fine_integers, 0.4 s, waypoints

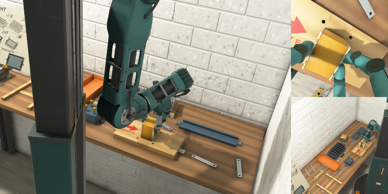R 181 215 86, 5 16 -99, 92 -39 -2, 34, tips 0 -51 153, 11 6 154, -11 6 154. Base. Camera 88 -767 794, 3 85 -52, 100 2 9
18077,21543,8565,-25319,-16690,-1942,3419,0,-5125,15270,1087,628,15389,-1073,619,15380,0,0,0

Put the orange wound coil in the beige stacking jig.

18055,21531,7995,-25293,-16668,-1936,1957,0,-2542,14765,224,149,14939,-200,135,14919,24,0,1
